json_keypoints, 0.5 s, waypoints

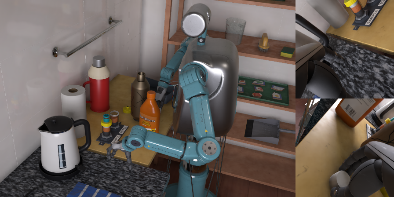R 265 -161 827, 0 0 -100, 31 95 0, 34, tips 15 21 124, 21 70 125, 4 71 125. L 310 429 882, 0 0 -100, -90 43 0, 96, tips 15 12 123, 21 -106 124, 4 -106 125. Base. Camera -45 1546 1849, 19 -86 -48, -97 -25 5
{"right": {"points": [265.0, -161.3, 947.1, 256.6, -187.1, 827.1, 273.2, -135.5, 827.1], "thumb": [15.0, 21.4, 124.4], "index": [21.5, 70.2, 125.5], "middle": [4.0, 71.0, 125.1]}, "left": {"points": [309.9, 429.8, 1002.2, 257.4, 454.4, 882.2, 362.1, 404.4, 882.3], "thumb": [15.2, 12.0, 123.1], "index": [21.2, -105.7, 124.2], "middle": [4.1, -106.2, 125.3]}, "base": [0.0, 0.0, 0.000]}

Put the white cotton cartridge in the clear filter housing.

{"right": {"points": [265.0, -161.3, 947.0, 259.4, -178.6, 827.1, 270.5, -144.0, 827.0], "thumb": [16.0, 37.1, 121.6], "index": [20.4, 59.7, 123.6], "middle": [4.4, 66.1, 124.4]}, "left": {"points": [309.6, 429.9, 1002.2, 257.4, 454.4, 882.1, 362.1, 404.4, 882.4]}, "base": [-0.1, 0.0, 0.000]}
